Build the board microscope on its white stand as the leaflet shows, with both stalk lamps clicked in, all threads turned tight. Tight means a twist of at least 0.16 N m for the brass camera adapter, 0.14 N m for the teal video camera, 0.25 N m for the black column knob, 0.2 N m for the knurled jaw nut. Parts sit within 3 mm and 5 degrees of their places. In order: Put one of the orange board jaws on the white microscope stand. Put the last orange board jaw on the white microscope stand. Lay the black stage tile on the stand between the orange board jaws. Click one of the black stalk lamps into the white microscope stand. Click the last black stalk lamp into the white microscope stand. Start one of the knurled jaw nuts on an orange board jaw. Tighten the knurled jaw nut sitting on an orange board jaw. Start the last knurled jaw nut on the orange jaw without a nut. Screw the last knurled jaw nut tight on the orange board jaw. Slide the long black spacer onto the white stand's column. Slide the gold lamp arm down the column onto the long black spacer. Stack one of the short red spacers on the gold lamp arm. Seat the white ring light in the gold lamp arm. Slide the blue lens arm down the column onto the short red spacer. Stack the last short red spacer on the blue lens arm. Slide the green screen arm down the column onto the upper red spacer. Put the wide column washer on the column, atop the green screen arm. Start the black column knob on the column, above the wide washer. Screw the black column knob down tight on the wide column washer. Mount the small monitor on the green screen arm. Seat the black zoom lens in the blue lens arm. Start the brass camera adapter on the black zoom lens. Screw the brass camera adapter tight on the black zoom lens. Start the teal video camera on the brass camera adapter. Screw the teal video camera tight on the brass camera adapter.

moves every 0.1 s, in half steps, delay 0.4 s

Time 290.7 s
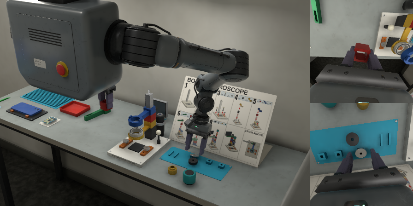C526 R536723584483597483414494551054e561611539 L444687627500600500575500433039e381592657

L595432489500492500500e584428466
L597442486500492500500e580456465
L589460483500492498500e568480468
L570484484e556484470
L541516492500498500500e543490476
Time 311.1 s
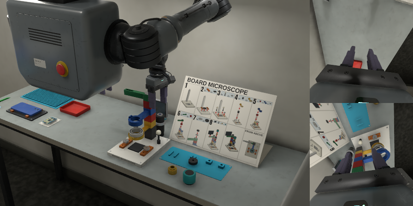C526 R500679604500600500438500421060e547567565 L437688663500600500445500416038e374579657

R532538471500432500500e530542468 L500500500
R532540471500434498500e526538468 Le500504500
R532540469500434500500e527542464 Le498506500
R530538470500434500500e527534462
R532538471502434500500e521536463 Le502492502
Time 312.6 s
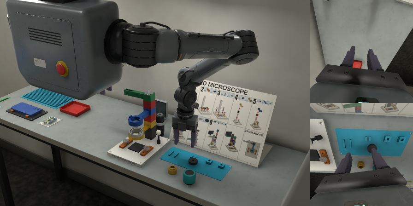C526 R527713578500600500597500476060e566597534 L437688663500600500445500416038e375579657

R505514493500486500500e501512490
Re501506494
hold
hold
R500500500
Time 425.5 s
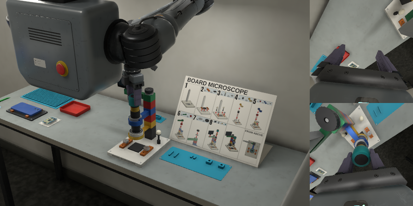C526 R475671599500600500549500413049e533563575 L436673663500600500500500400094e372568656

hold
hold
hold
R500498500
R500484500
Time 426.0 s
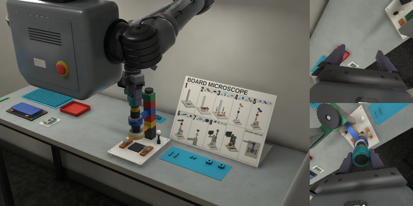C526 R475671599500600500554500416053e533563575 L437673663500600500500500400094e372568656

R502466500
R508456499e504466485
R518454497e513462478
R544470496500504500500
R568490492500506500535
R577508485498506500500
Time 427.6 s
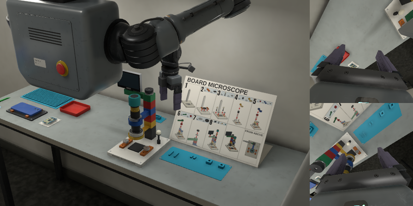C526 R515672589500600500547500412094e560561546 L437673663500600500500500400094e372568656

R498500500
hold
hold
hold
hold
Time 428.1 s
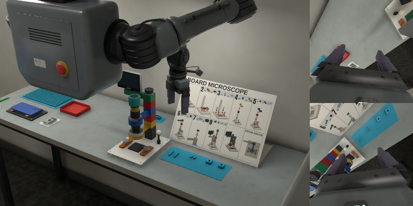C526 R518673588500600500546500411094e561563544 L437673663500600500500500400094e372568656

hold
hold
hold
hold
hold
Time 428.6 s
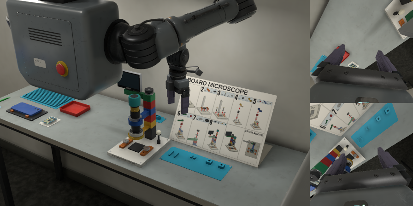C526 R518673588500600500546500411094e561563544 L437673663500600500500500400094e372568656

hold
hold
hold
hold
hold
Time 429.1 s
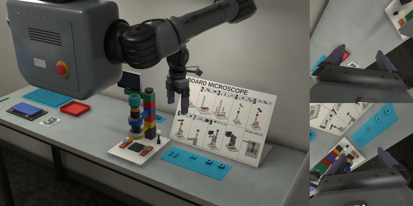C526 R518673588500600500546500411094e561563544 L437673663500600500500500400094e372568656

done
